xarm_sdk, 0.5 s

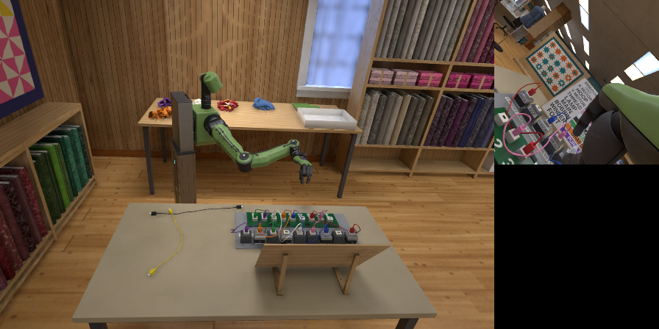R 366 -727 1012, -28 -54 -80, 9 -84 54, 15, tips 15 26 124, 15 68 125, 6 43 74, -10 40 66. Base. Camera -467 -1804 1801, 37 80 -47, 92 -39 6
arm.set_servo_cartesian([366.1, -727.4, 1012.0, 146.0, 16.3, -4.9])
arm.set_gripper_position(132)
arm.move_thumb(15.0, 25.8, 124.0)
arm.move_index(15.2, 67.9, 125.4)
arm.move_middle(6.3, 43.4, 74.5)
arm.move_ring(-10.1, 40.4, 66.1)
base.move(0.0, 0.0, 0.0)

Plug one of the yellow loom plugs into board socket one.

arm.set_servo_cartesian([366.0, -728.1, 1012.1, 146.1, 16.3, -4.9])
arm.set_gripper_position(131)
arm.move_thumb(15.1, 25.6, 124.0)
arm.move_index(15.1, 68.0, 125.3)
arm.move_middle(6.2, 43.3, 74.0)
arm.move_ring(-10.2, 40.4, 66.2)
base.move(-104.0, -3.7, 4.3)
